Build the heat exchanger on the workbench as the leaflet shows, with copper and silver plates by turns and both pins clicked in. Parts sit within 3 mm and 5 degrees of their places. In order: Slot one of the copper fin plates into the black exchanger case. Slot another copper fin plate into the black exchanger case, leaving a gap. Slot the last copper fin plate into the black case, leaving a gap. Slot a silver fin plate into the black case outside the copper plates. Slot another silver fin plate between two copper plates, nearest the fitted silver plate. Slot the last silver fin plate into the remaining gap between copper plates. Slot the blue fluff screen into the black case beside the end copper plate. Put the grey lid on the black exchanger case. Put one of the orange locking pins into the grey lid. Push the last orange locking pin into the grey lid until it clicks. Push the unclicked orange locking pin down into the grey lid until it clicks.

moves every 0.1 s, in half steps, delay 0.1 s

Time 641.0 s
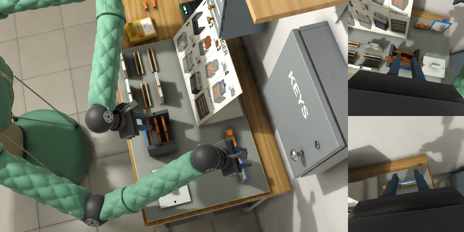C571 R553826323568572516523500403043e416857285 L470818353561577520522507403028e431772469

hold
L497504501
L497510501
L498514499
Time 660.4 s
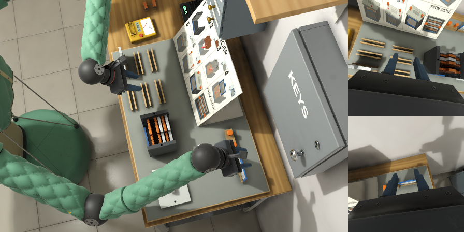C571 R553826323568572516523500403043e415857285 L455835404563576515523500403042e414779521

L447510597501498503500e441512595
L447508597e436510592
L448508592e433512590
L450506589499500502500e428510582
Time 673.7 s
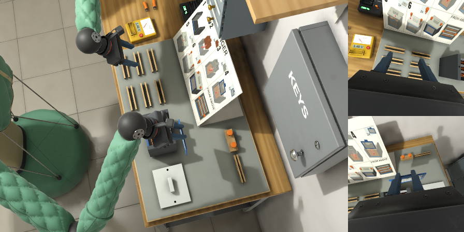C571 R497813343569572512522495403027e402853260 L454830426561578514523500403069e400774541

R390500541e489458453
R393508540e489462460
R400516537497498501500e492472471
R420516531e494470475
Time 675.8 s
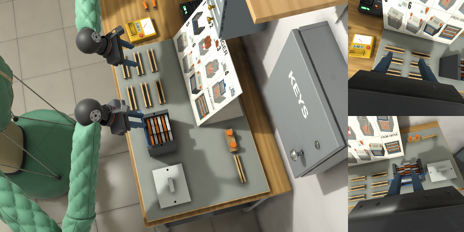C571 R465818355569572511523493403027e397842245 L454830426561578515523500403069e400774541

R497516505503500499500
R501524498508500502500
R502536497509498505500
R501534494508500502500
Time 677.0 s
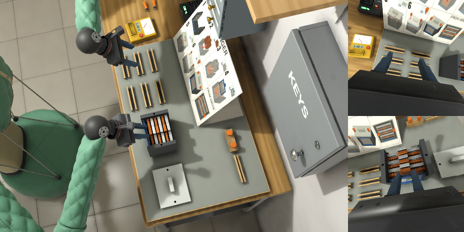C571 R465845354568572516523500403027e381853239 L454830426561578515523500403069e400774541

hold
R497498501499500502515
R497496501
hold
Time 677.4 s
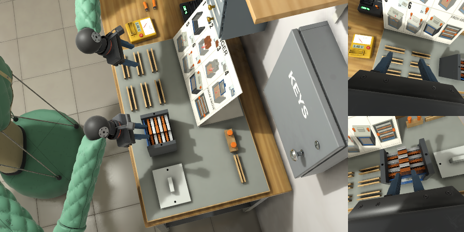C571 R465846354568572516523500403039e381853239 L454830426561578515523500403069e400774541

R499492502
R499482502
R498466499498500499519
R502444492
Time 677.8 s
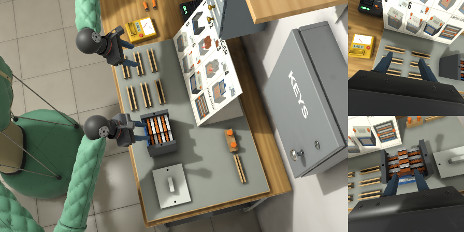C571 R465844354568572516523500403052e382853239 L454830426561578515523500403069e400774541

R509430477500500500513
R524452449
R537480422501500503500
R542500409500500504500
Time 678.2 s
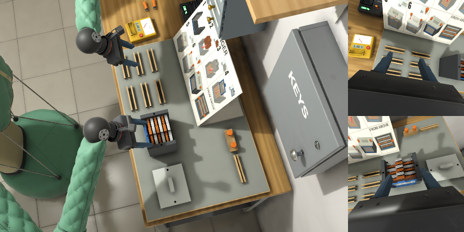C571 R470833343567573515523500403074e380845233 L454830426562578514523500403069e400774541

R541506410e456464454
R540520416499500502500e454470457
R538536423499500502500e455480466
R535554428
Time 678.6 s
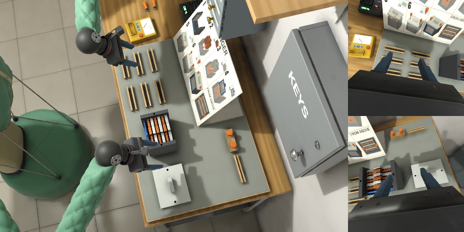C571 R478837327565574515523500403074e372839224 L454830426562577515523500403069e400774541

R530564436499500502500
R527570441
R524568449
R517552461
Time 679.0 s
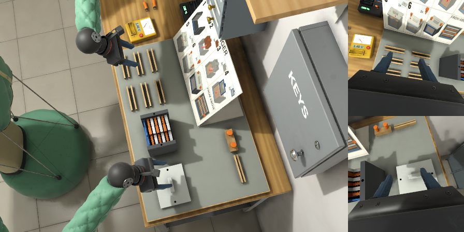C571 R485851313565575515523500403074e362836218 L454830426561578515523500403069e400774541

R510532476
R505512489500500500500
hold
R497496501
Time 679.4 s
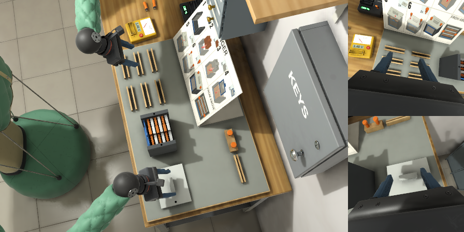C571 R488858308564575515523500403074e359836217 L454830426561578515523500403069e399774541

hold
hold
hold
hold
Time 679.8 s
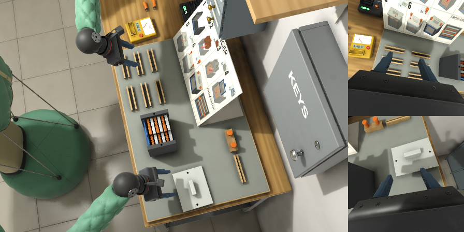C571 R487858308564575515523500403074e358836217 L454830426561578515523500403069e400774541

R509496501
R522496499
R537496497500498500500
R545496495500496500500
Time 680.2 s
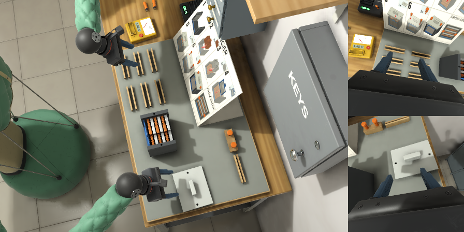C571 R491858307564575515523500403074e360837218 L454830426562577515523500403069e400774541

R541496495500496500500
R530496497
R512496500
R502494501
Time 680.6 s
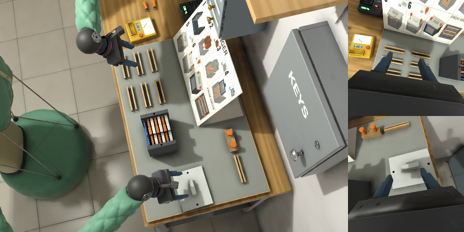C571 R499858306564575517526500403074e365840221 L454830426561578515523500403069e400774541

hold
hold
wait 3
R498496499
hold
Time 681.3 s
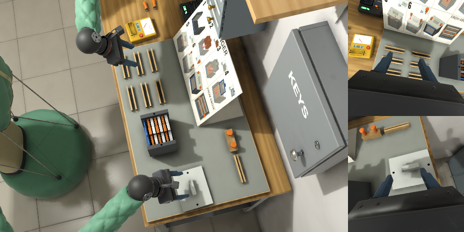C571 R499858306564575517526500403074e365840221 L454830426561578515523500403069e400774541

hold
hold
R514496499
R530496497500498500500
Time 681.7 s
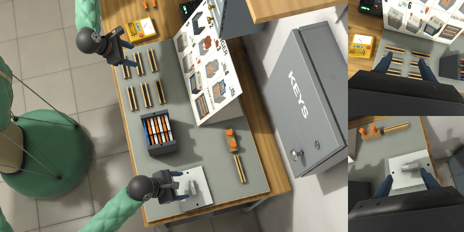C571 R500858306564575517526500403074e365840221 L454830426562577515523500403069e400774541

R537498497
R534498498
R520496498
R504494500
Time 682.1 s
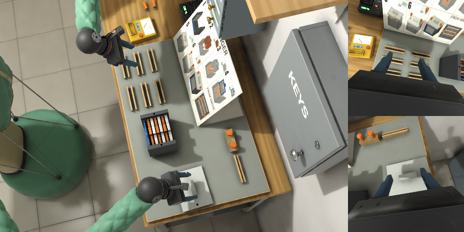C571 R507858305564575518526500404074e370842225 L454830426561578515523500403069e400774541

hold
hold
R499514502
R499530502500498500500
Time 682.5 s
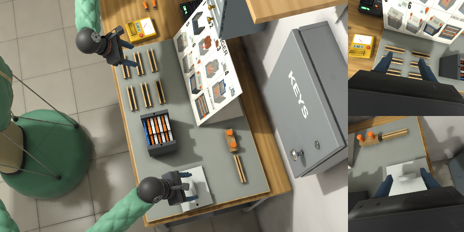C571 R508858305564575518526500404074e370842225 L453830426562577515523500403069e400774541

R498538503
R499530502
R496518502
hold
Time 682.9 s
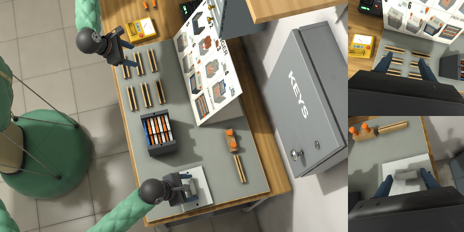C571 R508866305563575518527500404074e369844226 L454830426561578515523500403069e400774541

R497496501
hold
R499496502498500499474
hold
hold
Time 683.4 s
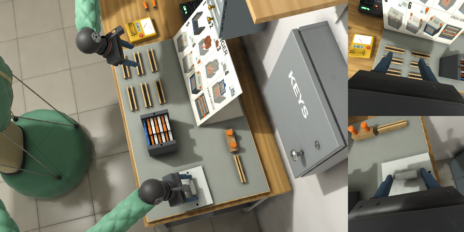C571 R508866305564575518527500404074e369844226 L454830426562577515523500403069e400774541

hold
R497494501
R497480501500500500492
R495462504
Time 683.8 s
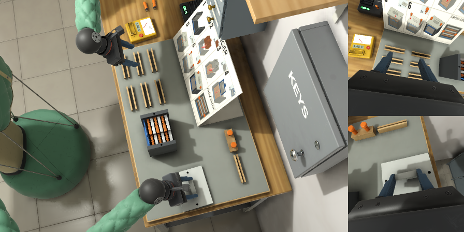C571 R508866305564575518527500404056e369844226 L454830426561578515523500403069e400774541

R489436514
R479418527
R471410539500502500500
R465414549e534486514
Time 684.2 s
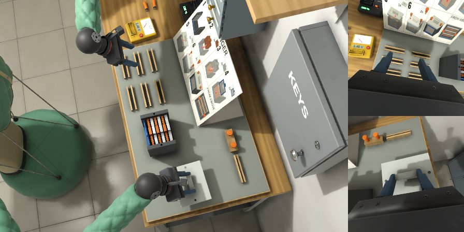C571 R505852308564575518527500404056e371841225 L454830426561578515523500403069e400774541

R462418554
R460420557
R453434565500502500500
R449450572
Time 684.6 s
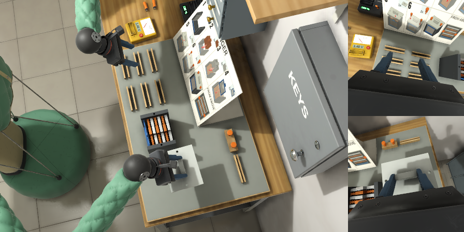C571 R497836320564575517526500403056e377838227 L454830426561578515523500403069e400774541

R442468582500502500500
R441486584
R442502582500502500500
R445512574
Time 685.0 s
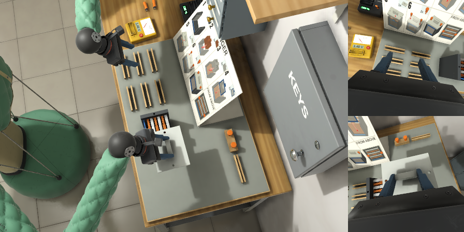C571 R486831337564575516524499403056e384840233 L454830426561578515523500403069e400774541

R457516558502502501500
R472512537
R486506519
hold
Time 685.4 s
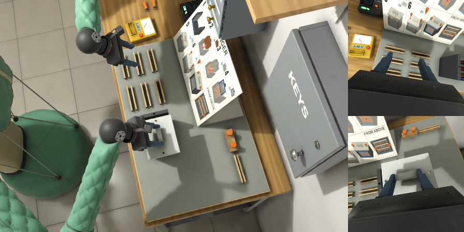C571 R478835347564575515523500403056e387846239 L454830426561578515523500403069e400773541

hold
hold
R493500519498500499500
R490504536
R487504544
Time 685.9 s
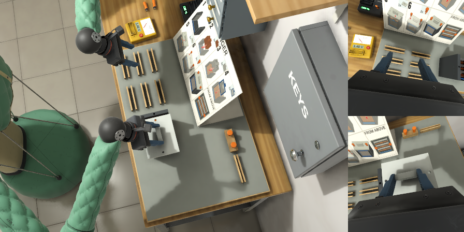C571 R478835349564575515523500403056e388846240 L454830426562577515523500403069e400773541

R489504540
R491506525
R495508509
R497510501
